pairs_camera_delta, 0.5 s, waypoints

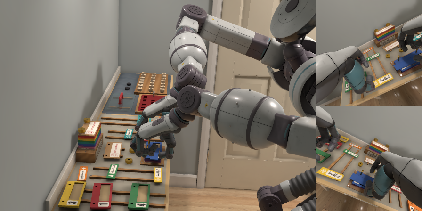R -12 123 1426, -5 98 22, -100 -6 6, 17, tips 24 32 133, 25 85 135, 9 54 93. L -18 166 1256, -4 88 47, 100 6 -2, 18, tips 24 -31 133, 26 -85 135, 9 -55 93. Base. Camera 681, 4 -94 -35

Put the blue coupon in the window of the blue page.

R: position x=+1 y=+30 z=-1 rotation rx=-0.2 ry=-0.1 rz=+0.1 grip=+1 thumb thumb_x=+0 thumb_y=-1 thumb_z=+0 index index_x=-1 index_y=+0 index_z=+0 middle middle_x=+0 middle_y=+0 middle_z=+0 | L: position x=+0 y=+0 z=+0 grip=+1 thumb thumb_x=+0 thumb_y=+0 thumb_z=+0 index index_x=+0 index_y=+0 index_z=+0 middle middle_x=+0 middle_y=+0 middle_z=+0 | base forward=+0 left=+0 turn_left=+0.0
